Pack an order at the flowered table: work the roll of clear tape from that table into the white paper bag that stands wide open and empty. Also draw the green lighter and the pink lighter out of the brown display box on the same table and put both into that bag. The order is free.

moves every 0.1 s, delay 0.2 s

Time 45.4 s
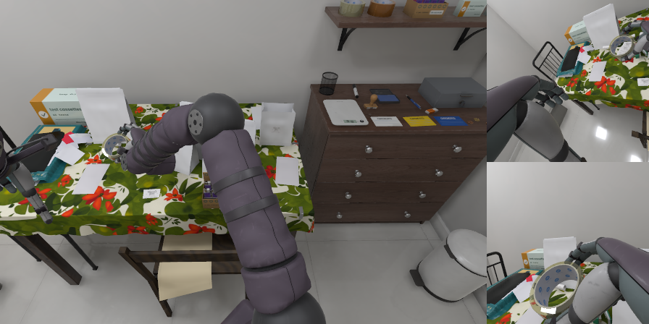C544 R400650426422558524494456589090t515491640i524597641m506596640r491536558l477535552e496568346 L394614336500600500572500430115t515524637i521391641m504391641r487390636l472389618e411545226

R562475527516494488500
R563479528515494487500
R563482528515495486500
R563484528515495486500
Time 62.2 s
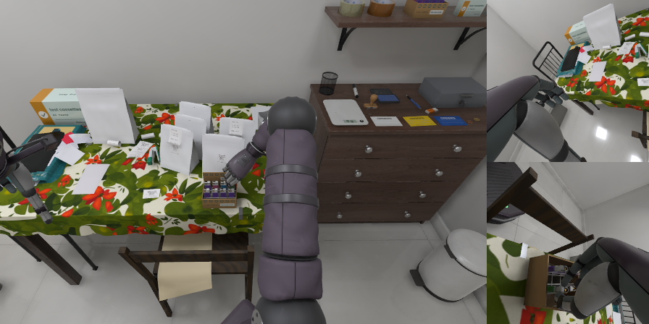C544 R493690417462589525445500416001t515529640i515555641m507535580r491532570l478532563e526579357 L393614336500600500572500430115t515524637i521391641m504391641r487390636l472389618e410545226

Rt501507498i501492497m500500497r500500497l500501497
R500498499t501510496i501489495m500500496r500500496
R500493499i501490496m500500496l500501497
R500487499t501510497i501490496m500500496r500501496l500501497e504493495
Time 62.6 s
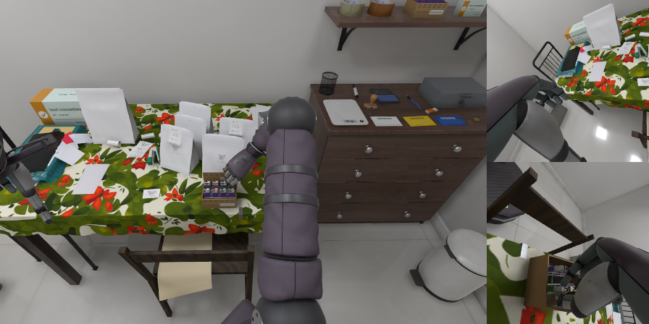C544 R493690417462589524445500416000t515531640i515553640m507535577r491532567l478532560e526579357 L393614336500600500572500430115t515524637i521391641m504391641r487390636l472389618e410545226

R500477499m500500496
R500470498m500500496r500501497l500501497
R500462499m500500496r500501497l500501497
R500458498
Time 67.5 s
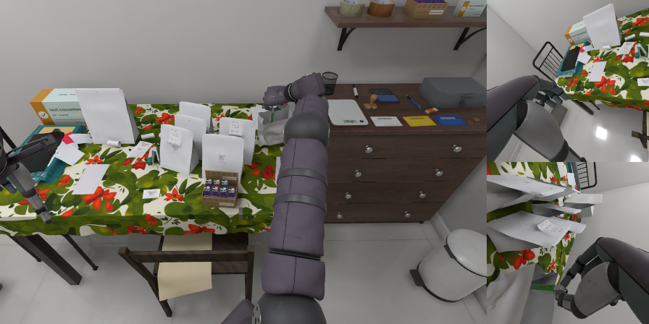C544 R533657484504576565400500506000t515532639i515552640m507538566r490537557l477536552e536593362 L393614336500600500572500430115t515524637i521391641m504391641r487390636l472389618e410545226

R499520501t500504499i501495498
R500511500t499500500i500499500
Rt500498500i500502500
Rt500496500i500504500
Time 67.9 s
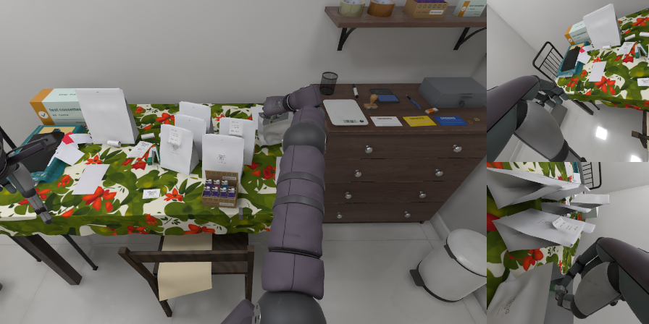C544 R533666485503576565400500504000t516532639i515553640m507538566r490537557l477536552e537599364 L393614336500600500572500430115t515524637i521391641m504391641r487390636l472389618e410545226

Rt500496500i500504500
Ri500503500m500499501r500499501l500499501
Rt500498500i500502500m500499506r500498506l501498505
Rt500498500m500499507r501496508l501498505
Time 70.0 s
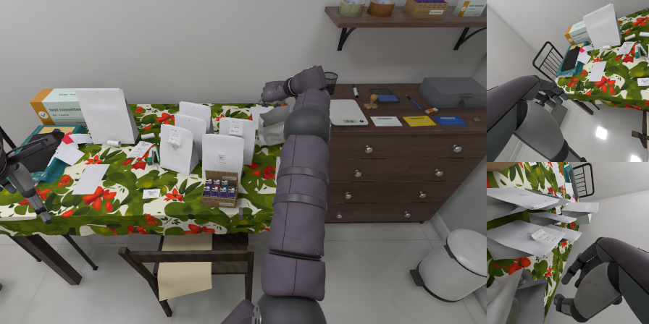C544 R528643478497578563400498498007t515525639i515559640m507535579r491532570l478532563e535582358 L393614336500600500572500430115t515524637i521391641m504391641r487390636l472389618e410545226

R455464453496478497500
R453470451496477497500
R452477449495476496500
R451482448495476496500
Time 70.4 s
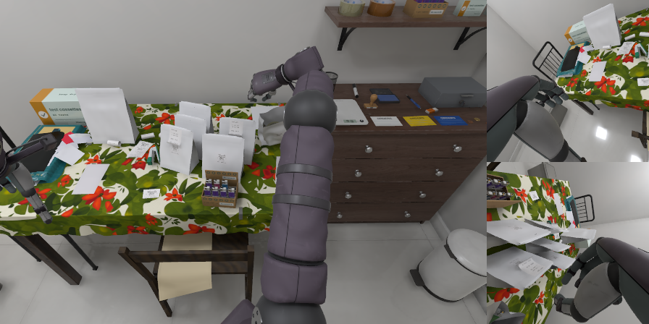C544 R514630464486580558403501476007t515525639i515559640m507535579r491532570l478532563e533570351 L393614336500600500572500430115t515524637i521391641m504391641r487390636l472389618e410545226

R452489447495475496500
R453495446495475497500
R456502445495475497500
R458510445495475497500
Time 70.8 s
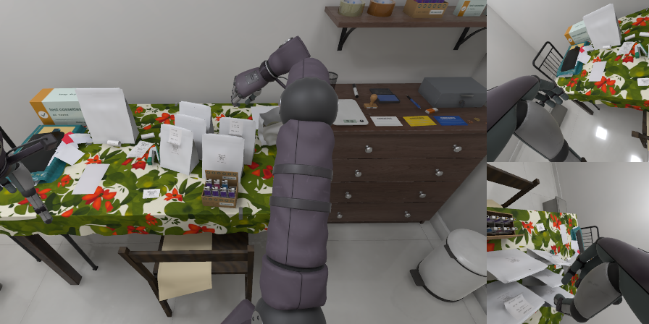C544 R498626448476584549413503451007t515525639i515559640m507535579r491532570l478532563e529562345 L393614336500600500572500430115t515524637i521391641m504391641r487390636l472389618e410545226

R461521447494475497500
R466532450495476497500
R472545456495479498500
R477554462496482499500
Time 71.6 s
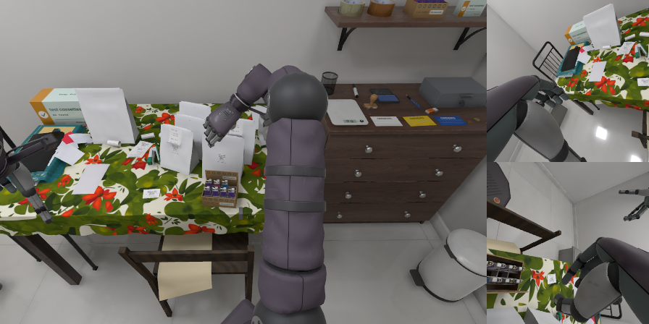C544 R479650420463589527442501418007t515525639i515559640m507535579r491532570l478532563e524562346 L393614336500600500572500430115t515524637i521391641m504391641r487390636l472389618e410545226

R499559490
R500551493500499500500
R500541496
R500531498
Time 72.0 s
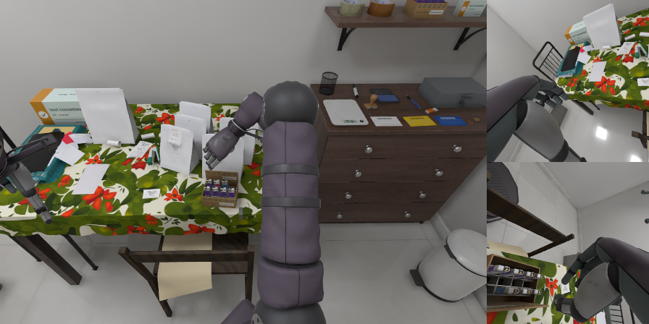C544 R478670417462589525445500417007t515525639i515559640m507535579r491532570l478532563e523569351 L393614336500600500572500430115t515524637i521391641m504391641r487390636l472389618e410545226

R500519499
R500509499
hold
hold
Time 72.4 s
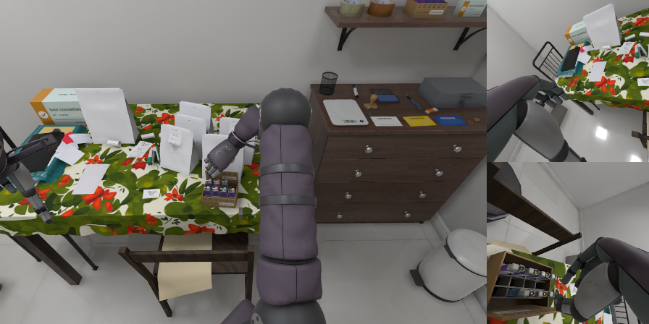C544 R478679416462589525445500416007t515525639i515559640m507535579r491532570l478532563e522573354 L393614336500600500572500430115t515524637i521391641m504391641r487390636l472389618e410545226

hold
R500505500500503500500
R501512502500505500500
R501518503500508500500
R502519503501508500500
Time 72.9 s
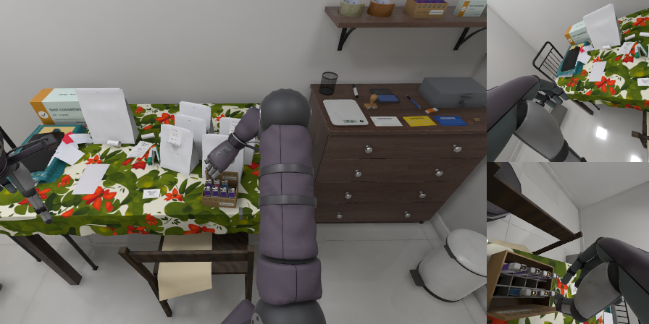C544 R478680417463589526443500418007t515525639i515559640m507535579r491532570l478532563e522573354 L393614336500600500572500430115t515524637i521391641m504391641r487390636l472389618e410545226

R501517502501507500500
R501514501
R501512500
R500511500
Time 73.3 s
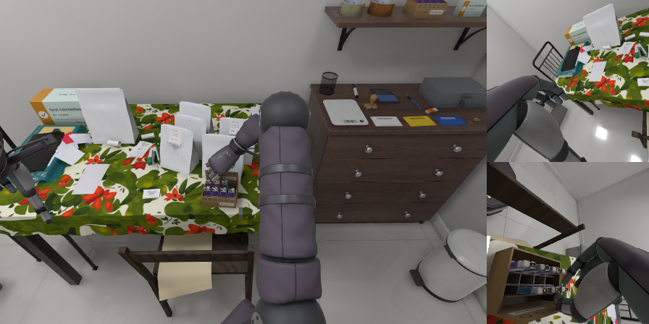C544 R478686418465589529437500422007t515525639i515559640m507535579r491532570l478532563e522575355 L393614336500600500572500430115t515524637i521391641m504391641r487390636l472389618e410545226

R500507499
hold
R500500499t500499500
Rt500504500i500496500
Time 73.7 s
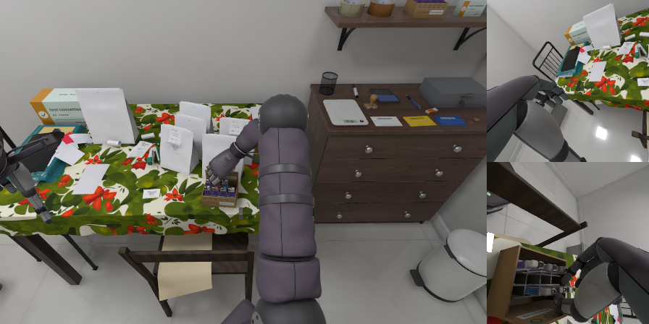C544 R479689418465589529437500422007t515525639i515559640m507535579r491532570l478532563e522577357 L393614336500600500572500430115t515524637i521391641m504391641r487390636l472389618e410545226

hold
Ri500496500
Rt500503500i500495500
Rt500500501
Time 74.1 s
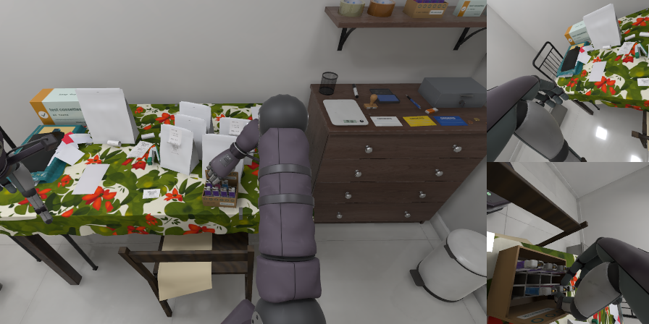C544 R479690418465589529437500422002t515529639i515556641m507535579r491532570l478532563e522577357 L393614336500600500572500430115t515524637i521391641m504391641r487390636l472389618e410545226

Rt500501500i500498499
Rt501506498i501496497m499500498r500501498l500500498
Rt501510497i501492496m500500496r500500496l500500497
R500498499t501510497r500500496
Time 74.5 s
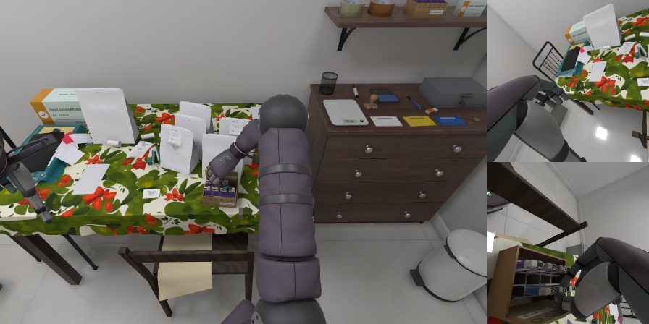C544 R479690418465589529437500422000t515529640i515553640m507535579r491532569l478532562e522577357 L393614336500600500572500430115t515524637i521391641m504391641r487390636l472389618e410545226

R500493498i501492497m500500496r500500496l500501497
R500487498i501492497m500500496r500501496l500501497
R500478498m500500496l500501497
R500470499m500500496r500501497l500501497
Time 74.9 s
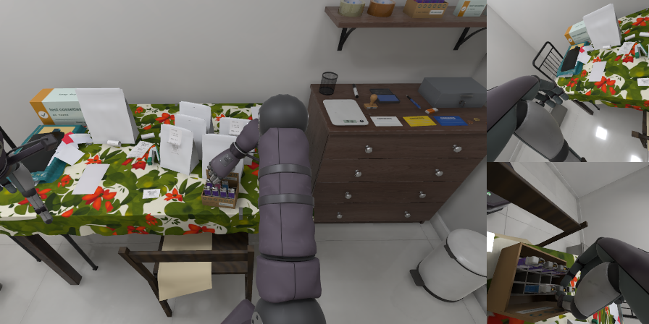C544 R479688418465589529437500422000t515531639i515553640m507536574r491533564l478533558e522577356 L393614336500600500572500430115t515524637i521391641m504391641r487390636l472389618e410545226

R500462499m500500496r500501497l500501497
R501458499
R500458498m500501497r500501497l500501497
R500461498
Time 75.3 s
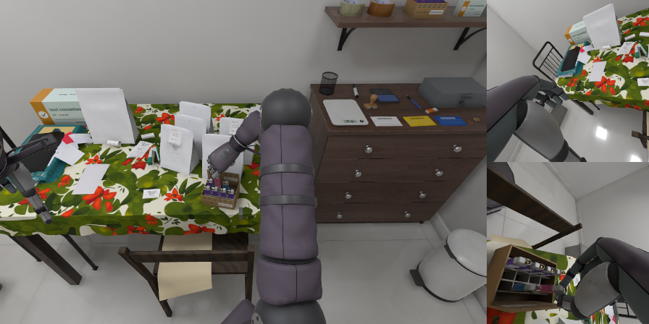C544 R479678418465589529437501422000t516532639i515552639m507536569r491534560l478534554e523571353 L393614336500600500572500430115t515524637i521391641m504391641r487390636l472389618e410545226

R500473499
R500484499m500501499r499502499l499501499
hold
hold
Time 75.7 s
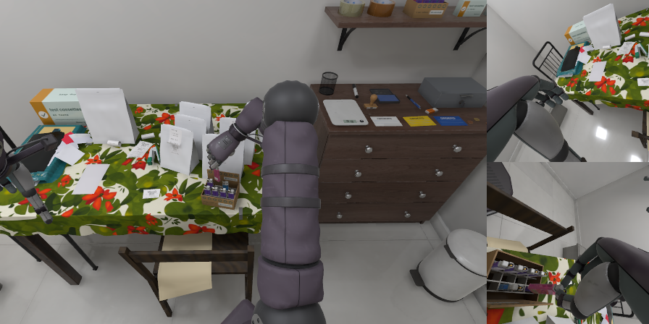C544 R479669418465589529437500422000t516532638i515552639m507537567r491535558l477535552e523566349 L393614336500600500572500430115t515524637i521391641m504391641r487390636l472389618e410545226

hold
R500487500500501501500
R500474502500503501500
R500457505501505501500
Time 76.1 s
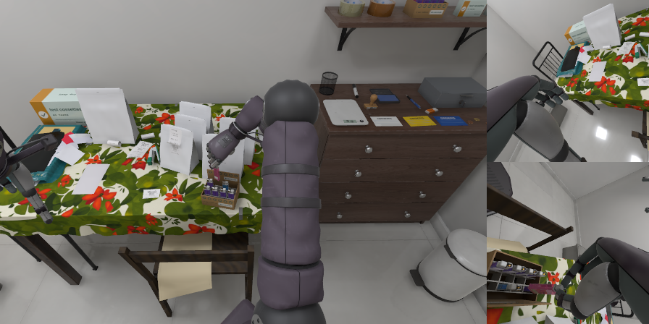C544 R479668418465589529437500422000t516532638i515552639m507537566r490537557l477535552e523566349 L393614336500600500572500430115t515524637i521391641m504391641r487390636l472389618e410545226

R502446508502507500500
R506439513503510500500
R510436518504513499500
R517439525505516499500
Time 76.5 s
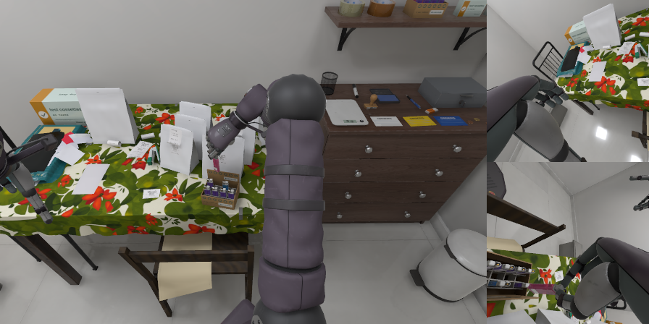C544 R479653421466588533432501427000t516532638i515552639m507537566r490537557l477535552e525560344 L393614336500600500572500430115t515524637i521391641m504391641r487390636l472389618e410545226

R523444532506519499500
R530455539507521499500
R535465544508523500500
R540477547508523500500t499507498e509503502
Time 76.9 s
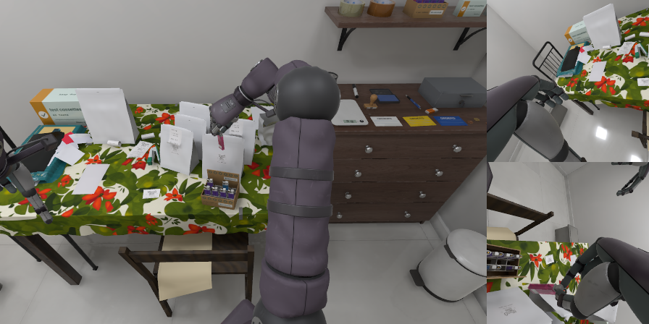C544 R486635431475586543419506441000t516532638i515552639m507537566r490537557l477535552e527555338 L393614336500600500572500430115t515524637i521391641m504391641r487390636l472389618e410545226

R543486549508524500500
R546493549508524500500
R548498549508523499500
R549501549508523499500
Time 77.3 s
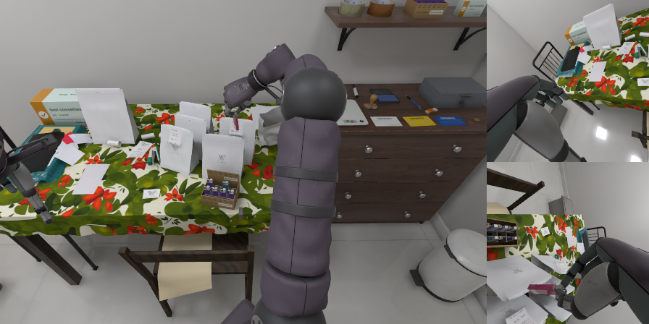C544 R499630448488583555407509465000t515532638i515552639m507537566r490537557l477535552e530557340 L393614336500600500572500430115t515524637i521391641m504391641r487390636l472389618e410545226

R550504548508522499500
R551506548508523500500
R551509547508522500500
R551512546508522500500
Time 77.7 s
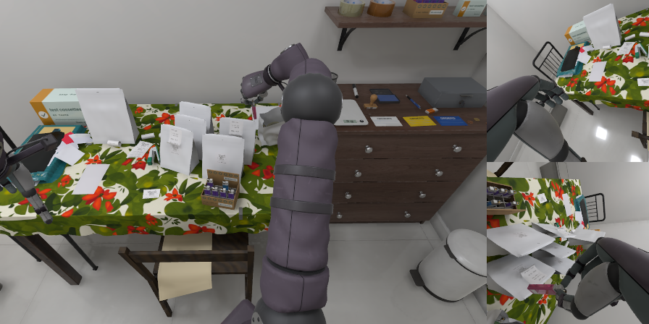C544 R516630464503578562401512489000t515532638i515552639m507537566r490537557l477535552e530562345 L393614336500600500572500430115t515524637i521391641m504391641r487390636l472389618e410545226

R550515544507521499500
R546517540507520499500
R541517535506518500500
R534516528506514500500
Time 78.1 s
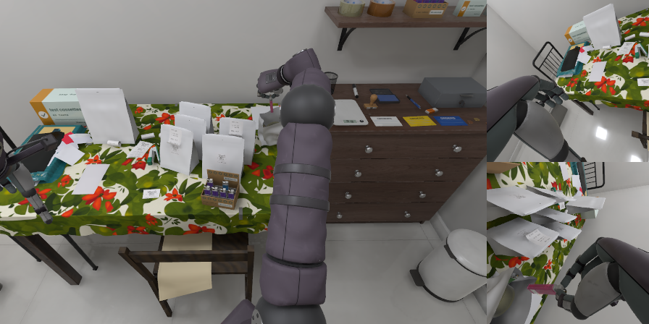C544 R532635479518574565402512513000t515532638i515552639m507537566r490537557l477535552e532571352 L393614336500600500572500430115t515524637i521391641m504391641r487390636l472389618e410545226

R526513522505511500500
R517509513
hold
hold
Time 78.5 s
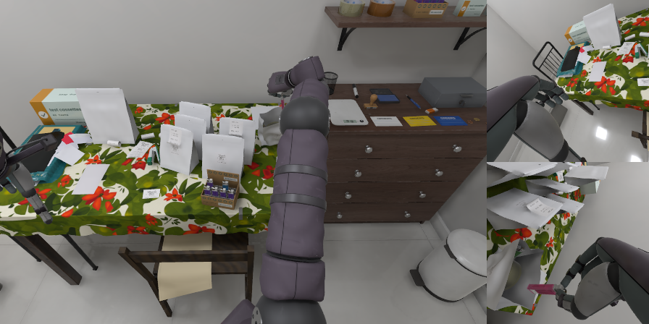C544 R542640487527570566404511527000t515532638i515552639m507537566r490537557l477535552e533579357 L393614336500600500572500430115t515524637i521391641m504391641r487390636l472389618e410545226

hold
hold
R500506500500501499500
R501514502500502498500
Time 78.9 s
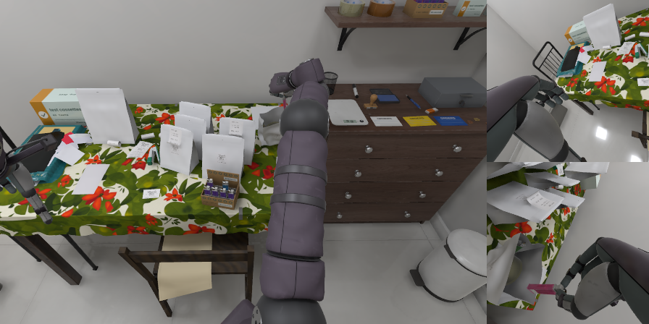C544 R543640487527570566405511528000t515532638i515552639m507537566r490537557l477535552e533580357 L393614336500600500572500430115t515524637i521391641m504391641r487390636l472389618e410545226

R503525504500502497500
R504531506500503496500e501519509
R505536506500503496500
R505538507499503496500
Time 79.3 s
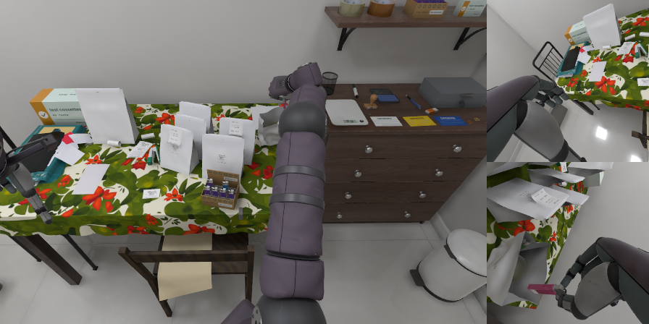C544 R544646489531569565406513530000t515532638i515552639m507537566r490537557l477535552e533583359 L393614336500600500572500430115t515524637i521391641m504391641r487390636l472389618e410545226

R505540507499503495500
R505540507499503495500
R504538507500503495500
R504534506500503496500
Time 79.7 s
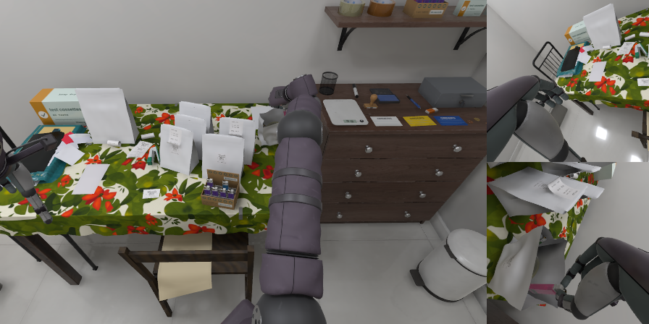C544 R546659492536569563407518533000t515532638i515552639m507537566r490537557l477535552e532591362 L393614336500600500572500430115t515524637i521391641m504391641r487390636l472389618e410545226

R504528505500502497500
R503522503500502498500t500506498i501494498
R502514501t500502500i500498500
R501507500500501499500t500499500i500501500
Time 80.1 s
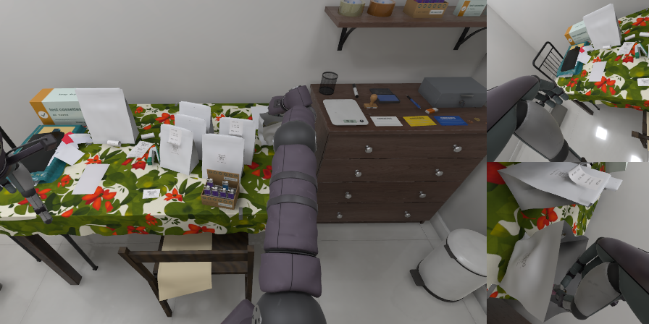C544 R539665493541567562409522536000t515532638i515552640m507537566r490537557l477535552e523596364 L385610336500600500572500430115t515524637i521391641m504391641r487390636l472389618e401541225

Rt500496500i500503499
Ri500503499
Ri500502500
Rt500498501i500502501m500499505r500498504l501498504
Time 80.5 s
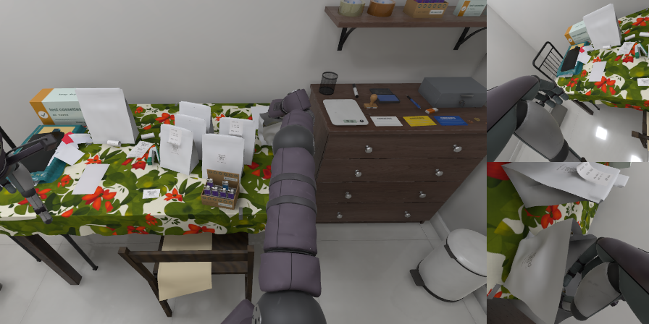C544 R548671494542567561410523536003t515529638i515555639m507537566r490537557l477535552e532601365 L393614336500600500572500430115t515524637i521391641m504391641r487390636l472389618e410545226

Rt500498501i500502501m500498509r501496508l501498505
R500498498t500498501i500502501m500497509r501496508l500498505
Rt500498500m499499507r501499507l500499506
Ri500501500m500499504r500500505l500499505
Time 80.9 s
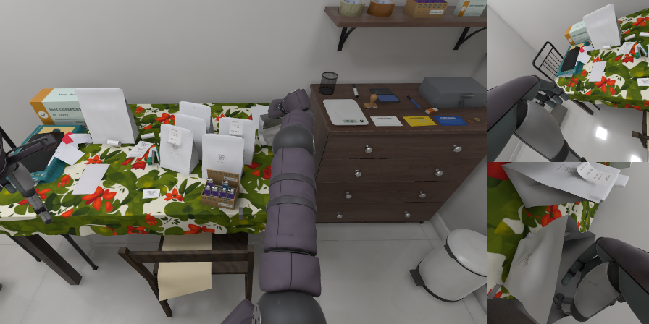C544 R548671494542567561410523536005t515526639i515558640m507535574r491533565l478533556e532602365 L393614336500600500572500430115t515524637i521391641m504391641r487390636l472389618e410545226

Rt500499500m500500503l500499504
Rm500501502l500499502
hold
hold
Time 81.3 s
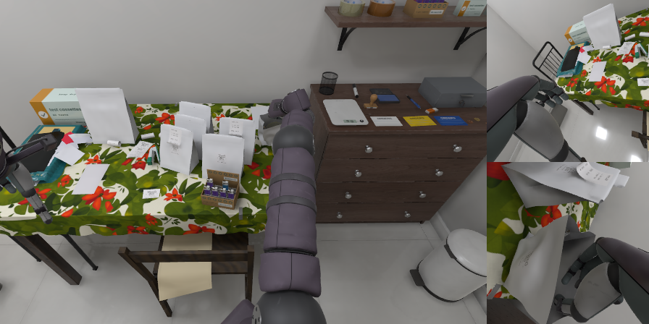C544 R548671494542567561410523536007t515525639i515559640m507534579r491533569l477532562e532601365 L393614336500600500572500430115t515524637i521391641m504391641r487390636l472389618e410545226

R500497498m500500501
R499490496500499501500r500500501
R498481494500498502500
R497469492501498503500
R496462490501498505500t500494500i500506500
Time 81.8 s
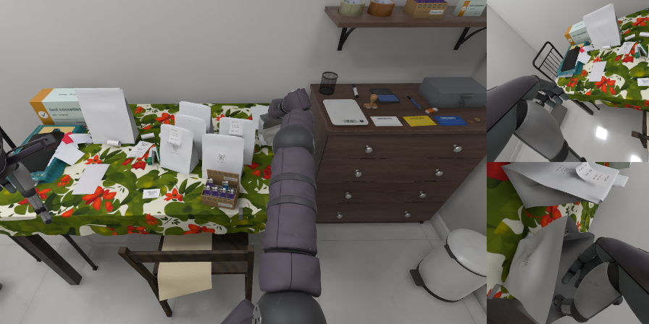C544 R539666493541568562409522536007t515525639i515559640m507535580r491533570l478531562e523596364 L385610336500600500572500430115t515524637i521391641m504391641r487390636l472389618e401541225

R495465489500500508500t500493500i500507500
R495471489499503512500
R496481489498507515500
R496486489498510518500
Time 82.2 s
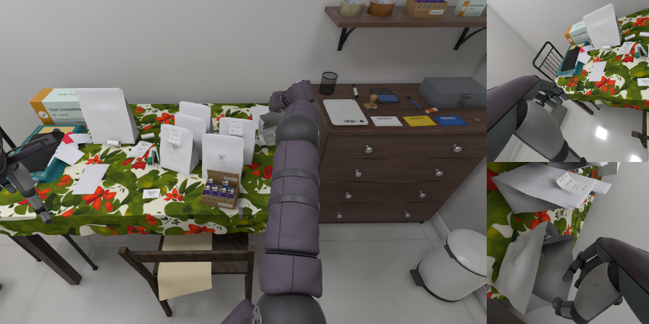C544 R546659491535570562408515535017t515519639i515566640m507535580r491533570l478531562e532591362 L393614336500600500572500430115t515524637i521391641m504391641r487390636l472389618e410545226

R497491488498512520500
R497492488497513521500
R497494488497513521500
R497496488497513521500
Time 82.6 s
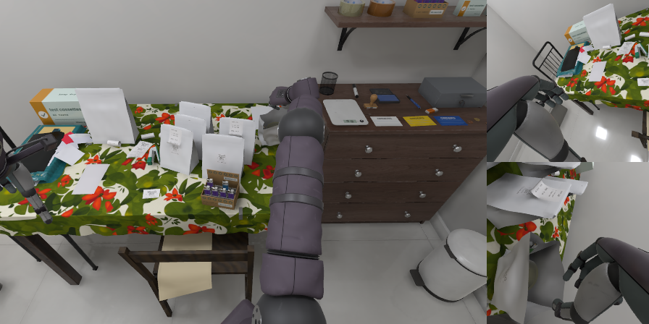C544 R544656488527578557411497546018t515518639i515566640m507535580r491533570l478531562e534586360 L393614336500600500572500430115t515524637i521391641m504391641r487390636l472389618e410545226

R498498487497513521500e509489493
R498499487497513521500
R499501487498512520500
R498502488498512520500
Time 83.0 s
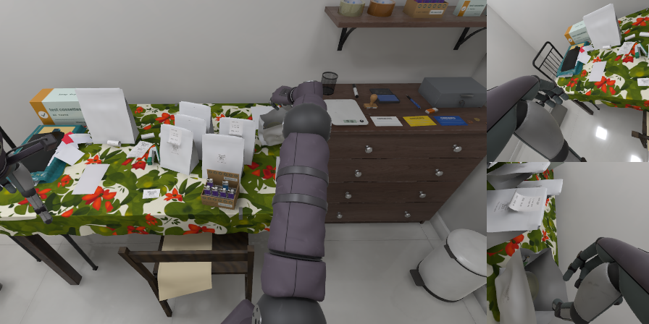C544 R543656483514585550423478560018t515518639i515566640m507535580r491533570l478531562e536582358 L393614336500600500572500430115t515524637i521391641m504391641r487390636l472389618e410545226

R499504488498512520500
R499505489497513521500
R499506489497513521500
R500507489497513521500
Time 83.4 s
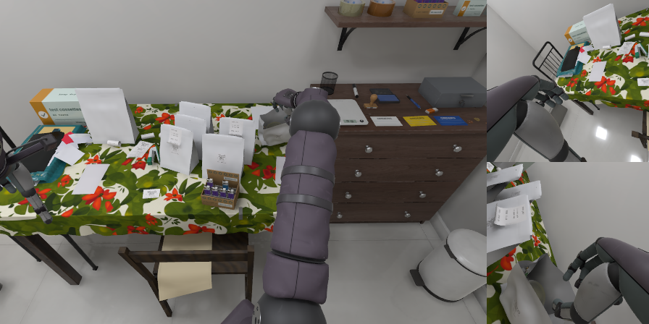C544 R542658480503588547436465568018t515518639i515566640m507535580r491533570l478531562e538579356 L393614336500600500572500430115t515524637i521391641m504391641r487390636l472389618e410545226

R500508490497513521500
R500508490497512520500
R500508491498512519500
R501508492498511517500
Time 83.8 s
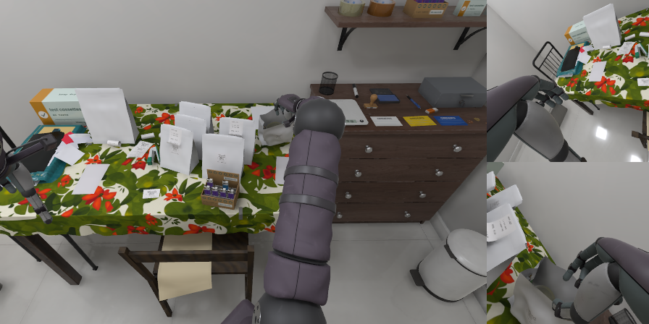C544 R541661477489589545456455578018t515518639i515566640m507535580r491533570l478531562e540579355 L393614336500600500572500430115t515524637i521391641m504391641r487390636l472389618e410545226

R501506493498509515500
R501505494499507512500
hold
hold
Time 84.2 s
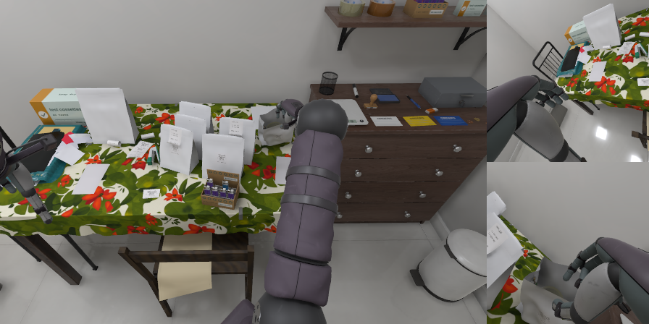C544 R541663475478587545473451583018t515518639i515566640m507535580r491533570l478531562e541579355 L393614336500600500572500430115t515524637i521391641m504391641r487390636l472389618e410545226

R500499499500501501500
R500499499
hold
hold
R498504502t500504500i500495500
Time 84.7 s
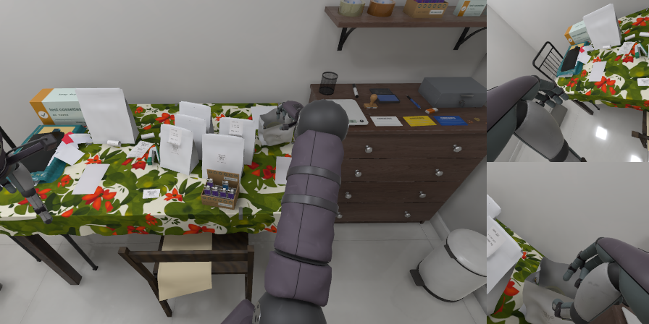C544 R541664475476586545476450583018t515518639i515566640m507535580r491533570l478531562e541579355 L393614336500600500572500430115t515524637i521391641m504391641r487390636l472389618e410545226

R496511505
R494517509t500502500i500499500
R494520510t501506499i501495498m500500498r500500498l500500499
R494519509t500501500i500498500m499500500r500500499l501500500
R495517508t500505499i500494499m500500498r500500498l500501499
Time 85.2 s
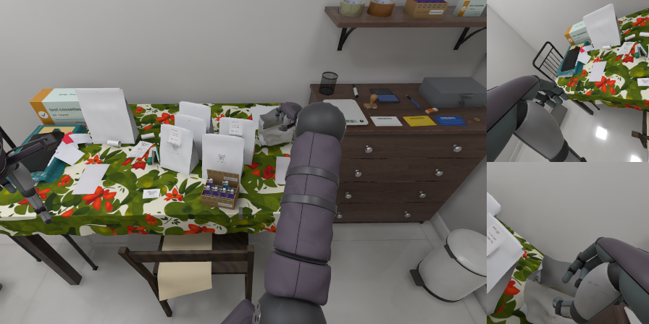C544 R539667477476586545476450583013t515521639i515563640m507535580r491533570l478531562e540584357 L393614336500600500572500430115t515524637i521391641m504391641r487390636l472389618e410545226

Rt500507499i500492498m500500496r500500496l500500497
R498505502t500498501i500502501m500500501r500500501l500500501
hold
Rt500502501i500499502
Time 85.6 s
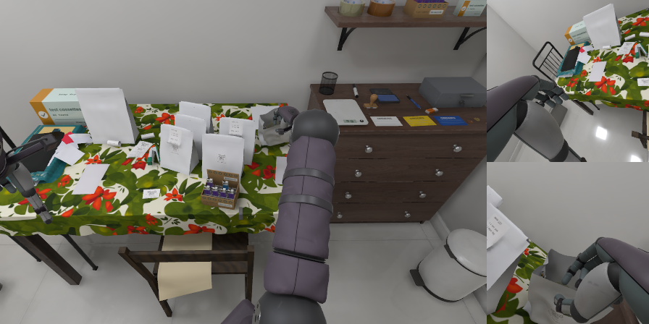C544 R538673480476586545476450583002t515528638i515555639m507535576r491533567l478532560e539588359 L393614336500600500572500430115t515524637i521391641m504391641r487390636l472389618e410545226

Rt500505500i500496500
Rt500506500i500494500
Rt500505500i500494500
Rt500505500
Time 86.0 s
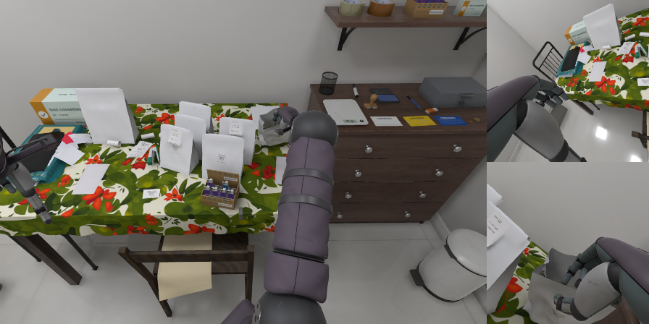C544 R538673480476586545476450583002t515528640i515556641m506535580r491533570l478532563e539588360 L393614336500600500572500430115t515524637i521391641m504391641r487390636l472389618e410545226

Rt500505500i500494500
Rt500505500i500494500
Rt500505500i500494500
R500498499t500505499i500493499
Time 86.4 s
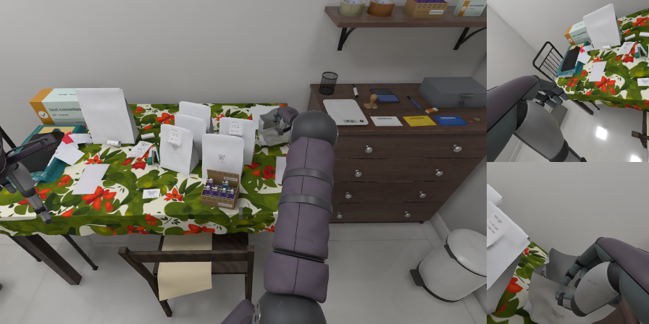C544 R538673480476586545476450583000t515534640i516550641m506535580r491533570l478532563e539588360 L393614336500600500572500430115t515524637i521391641m504391641r487390636l472389618e410545226

R500495501t500507499i500493499
R500491505499501500500t500506498i501493497
R501487509t501511497i502489495m500500498r500500498l500500498
R501485512499502500500t501516495i503485493m500500496r500500496l500500497
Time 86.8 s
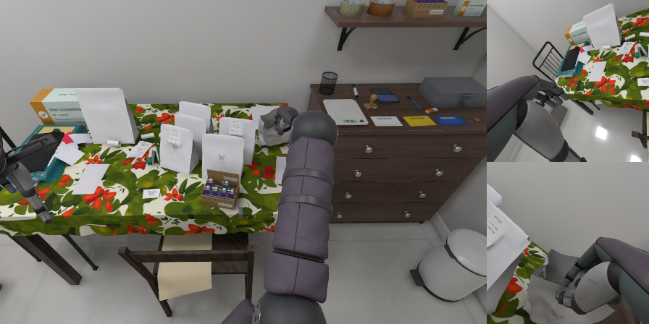C544 R538673480476586545476450583000t515533641i515547643m506535580r491533570l478532563e539588360 L393614336500600500572500430115t515524637i521391641m504391641r487390636l472389618e410545226

R501485515499502500500t501516495l500500497
R501484517499503499500m500500496r500500496l500500497
R500485519m500500496r500501496l500501497
R500487519500503499500m500500496l500501497
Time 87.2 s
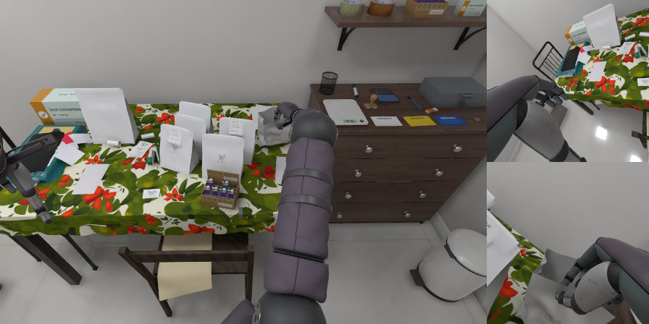C544 R538669485477587544477451584000t515533641i515547642m507535576r491533566l478532560e539590360 L393614336500600500572500430115t515524637i521391641m504391641r487390636l472389618e410545226

R500490520500503500500m500500496r500501497l500501497
R501491520499503500500m500500496r500501497l500501497
R501492518m500500496r500501497l500501497
R502494515499502500500m500501496r500501497
